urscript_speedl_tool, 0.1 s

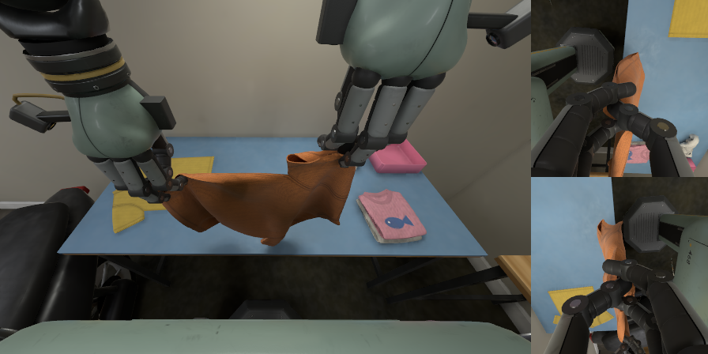R 97 136 173, -1 100 0, 0 0 -100, 0, tips 0 5 139, 23 -8 140, 0 17 150, -23 -9 140. L -154 211 174, 0 100 1, 0 -1 100, 0, tips 0 -5 140, 23 8 140, 0 -17 150, -23 7 141. Base. Head 0 49. Camera 603, 0 75 66, 100 0 0

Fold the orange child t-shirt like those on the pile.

speedl(in_tool([0.001, 0.005, -0.001, 0.00, 0.00, 0.00]), a=5) # right
rq_move(255) # right
set_thumb([0.000, 0.000, 0.000]) # right
set_index([0.000, 0.000, 0.000]) # right
set_middle([0.000, 0.000, 0.000]) # right
set_ring([0.000, 0.000, 0.000]) # right
speedl(in_tool([-0.001, -0.004, -0.001, 0.00, 0.00, 0.00]), a=5) # left
rq_move(255) # left
set_thumb([0.000, 0.000, 0.000]) # left
set_index([0.000, 0.000, 0.000]) # left
set_middle([0.000, 0.000, 0.000]) # left
set_ring([0.000, 0.000, 0.000]) # left
set_base([-0.156, -0.003, 0.01])
set_head([0.00, 0.00])
